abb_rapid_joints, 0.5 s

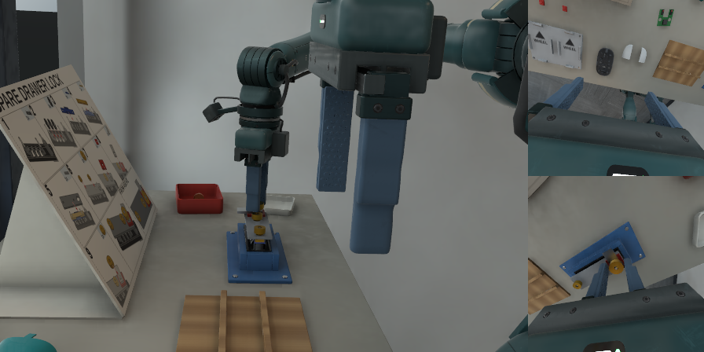R joints 91 50 -100 103 -91 81 -109, 457 -228 78, 0 1 -100, -30 -95 -1, 30. L joints -31 127 34 100 120 -82 28, 438 342 253, 0 0 -100, 0 -100 0, 110. Torso joints 357. Base. Camera 521 709 360, -8 -97 -25, -100 7 5
T_ROB_R: MoveAbsJ [91.5,50.2,-100.3,103.3,-90.7,80.6,-109.3], vmax, fine, tool0;
T_ROB_R: g_MoveTo 29.6;
T_ROB_L: MoveAbsJ [-31.4,127.2,34.3,99.7,120.4,-82.3,28.3], vmax, fine, tool0;
T_ROB_L: g_MoveTo 110.0;
Set_torso [357.0];
Set_base [0.0,0.0,0.0];

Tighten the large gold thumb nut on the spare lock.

T_ROB_R: MoveAbsJ [92.2,50.2,-100.9,103.3,-90.2,80.4,-160.3], vmax, fine, tool0;
T_ROB_L: MoveAbsJ [-31.0,127.5,34.0,99.6,120.7,-82.3,28.2], vmax, fine, tool0;
Set_torso [355.4];
Set_base [-0.1,-0.1,0.0];
